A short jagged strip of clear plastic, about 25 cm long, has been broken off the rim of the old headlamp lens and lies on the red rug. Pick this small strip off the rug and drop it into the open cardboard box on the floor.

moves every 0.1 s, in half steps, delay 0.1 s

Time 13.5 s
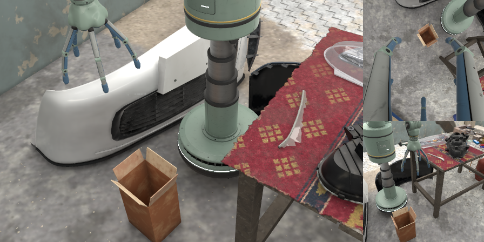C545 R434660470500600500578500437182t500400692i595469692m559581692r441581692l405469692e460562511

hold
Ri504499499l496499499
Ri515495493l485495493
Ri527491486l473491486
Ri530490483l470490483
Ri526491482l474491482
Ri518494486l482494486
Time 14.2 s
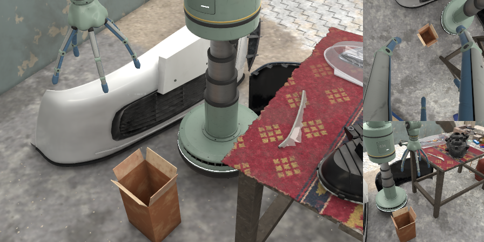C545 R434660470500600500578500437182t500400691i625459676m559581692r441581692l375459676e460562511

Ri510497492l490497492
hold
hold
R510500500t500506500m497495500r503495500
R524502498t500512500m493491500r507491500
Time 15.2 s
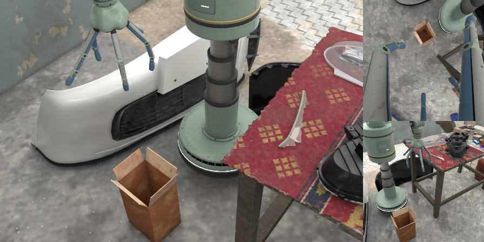C545 R450661468500600500579500439151t500416692i637455667m548565692r452565692l363455667e469557509

R605512487503494500500t500507500m494491500r506491500
R607512486501494498500t500508500m494491500r507491500
R607514486500492500500t500508500m493491500r507491500
R604516486500492500500t500508500m493491500r507491500
R604516486501490498500t500508500m493491500r507491500
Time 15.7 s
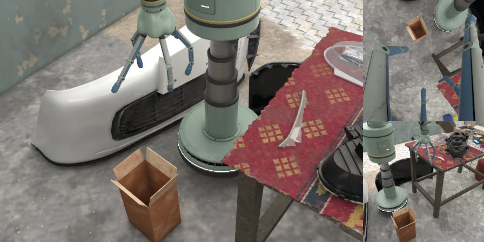C545 R476664465500600500582500443124t500426692i637455667m539553692r462553692l363455667e490555505

R604520486501490498500t500509500m493491500r507491500
R604522489501490498500t500509500m493491500r507491500
R605522487500490497500t500510500m493490500r507490500
R604524486498488499500t500509500m493490494r507490494
R601526487500488500500t500509500m493490485r507490485
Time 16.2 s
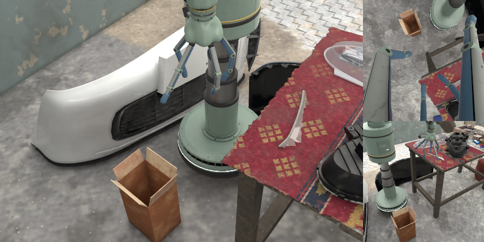C545 R507670461500600500588500452087t500442692i637455667m527537692r473537692l363455667e510558501

R601528487500488500500t500511500m493491478r507491478
R602528485498488499500t500512498m495493480r505493480
R601532487500488497500t500512490m498497489r502497489
R600538488500488497500t500512483m499498496r501499496
R597538486498488499500t500511478
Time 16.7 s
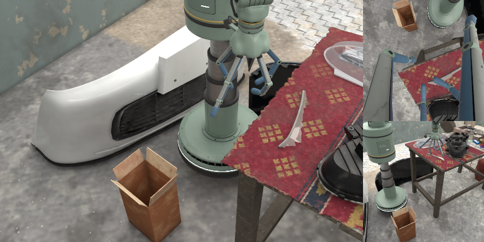C545 R534678458499600501592501462053t500461685i637455667m518524666r482524666l363455667e527566498

R596544490498488499500t500512490i501500499m498497498r502497498l499500499
R595546487498488496500t500514501i498501502m493491495r507491495l502501502
R593552488500488497500t500498502i502500498m500501500r500500499l498500498
R588552487498490499500t500498494m501501501r499501501
R577552492498492499500t500493493m504505503r496505503
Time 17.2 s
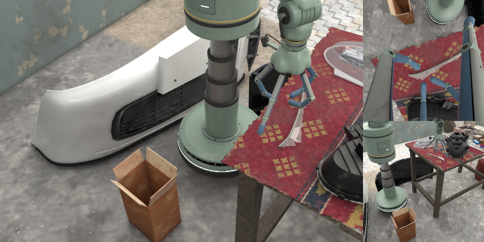C545 R559690454499600501596501472037t500474673i635456668m514520664r486520663l365456668e539583494

R560546492t500499495i504499496l496499496
R542538496t500499498
R529526494497500498500
R515516496
hold
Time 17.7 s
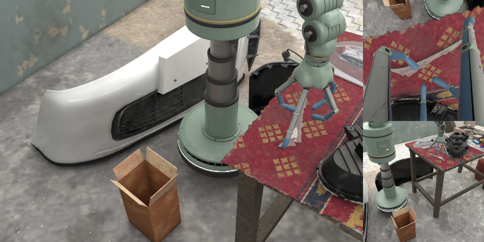C545 R572700453500600501597501475045t500471665i635456669m517523666r483523665l365456669e549599493

hold
hold
R496514505
R495528511
R493542513
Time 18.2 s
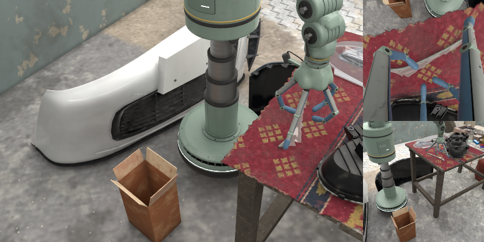C545 R572703453500600500597500475045t500471665i635456668m517523666r483523665l365456669e549600493

R493548510
R496542505
R499532502
R500522500e516494495
R500516500e519486494
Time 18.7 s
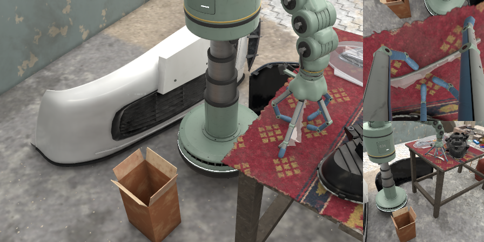C545 R571712455500600501597500475045t500471665i635456668m517523666r483523665l365456669e548607493

R500508500e515492496
R499510502l496499496e508504499
Ri505498495l495498495
R500506503i506498494l494498494
Ri506498494
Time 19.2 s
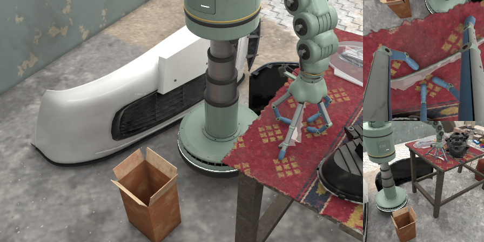C545 R571714455500600500597501475045t500471665i637456667m517523666r483523665l363456667e552605492

Ri504499495l496499495
Rt500501500i501500498m498498500r502498500l500500499
Rt500503500i499500500m497496500r503496500l501500500
hold
Rt500503500m497496500r503496500
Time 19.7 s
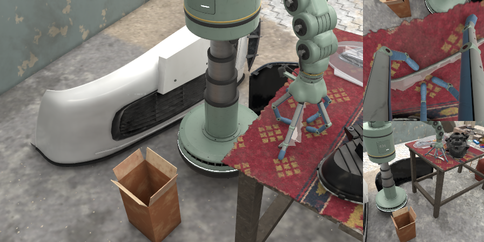C545 R571715455500600500597500475041t500472665i638455666m516522666r484522665l362455666e552605492

Rt500505500m497496500r503496500
Rt500505500m497496500r503496500
Rm497496500r503496500
Rt500498500m497496500r500501500
Rm497496500
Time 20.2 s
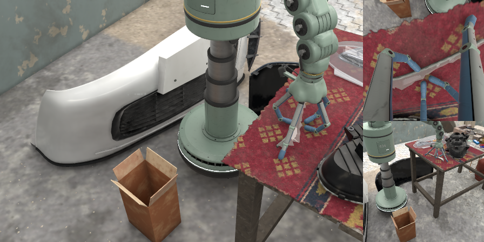C545 R571714455500600500597500475029t500477666i637455667m511515665r488517666l363455667e552605492

Rm497496500
Rm497496500
Rt500504499i501500499m499499499r502498499l499500499
Rt500508497i498501502m498497497r504495497l502501502
Rt500511496i493502506m496495496r505493496l507502506
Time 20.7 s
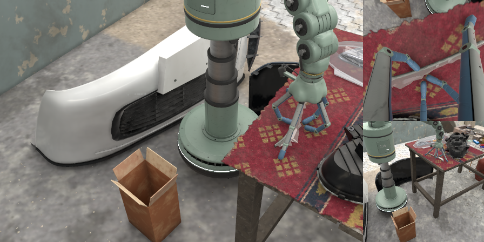C545 R571714455500600500597500475026t500476665i637455667m508511666r488517665l363455667e552605492

Rt500510496i489504510r505494497l511504510
Ri486504512l514504512
R500504500i486505512l514505512
R500500500t500511495m495493496
R500494500r505493497
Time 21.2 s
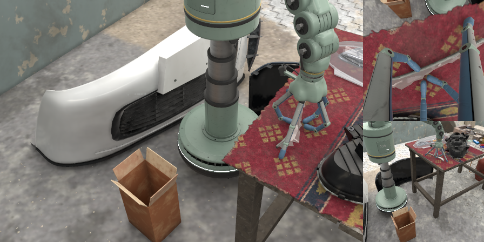C545 R571714455499600500597501475024t500477666i634456670m508511666r489515665l367457670e552605492

R500488500i487504510l513504510
R500482500
R501472498i491503506r505493496l508503506
R500464500i493502504l505502504
R499460502i493502504l504501503
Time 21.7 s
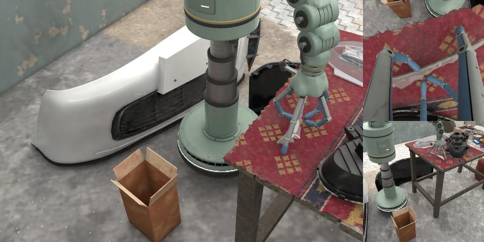C545 R571708455500600500597500475024t500477666i619461681m508511666r489515666l380461681e552600492

R499460502i492503505l501500501
R500464497i492503504
R501474498
R500486500i496501502
Ri495502502
